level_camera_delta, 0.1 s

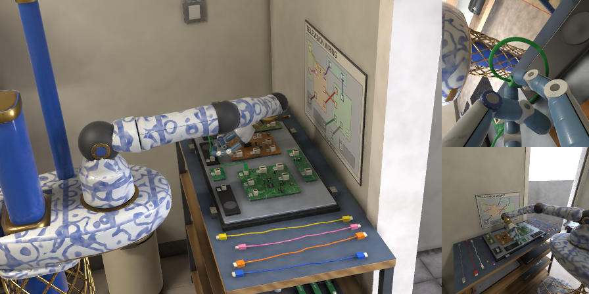R -85 982 1738, -83 53 -16, 51 85 15, 17, tips 0 29 101, 11 0 147, -10 0 147. Base. Camera 1053, -3 49 87, 100 6 0

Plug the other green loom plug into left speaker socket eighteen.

R500502500501500490485t500500501i488501495m511501496 B500500500
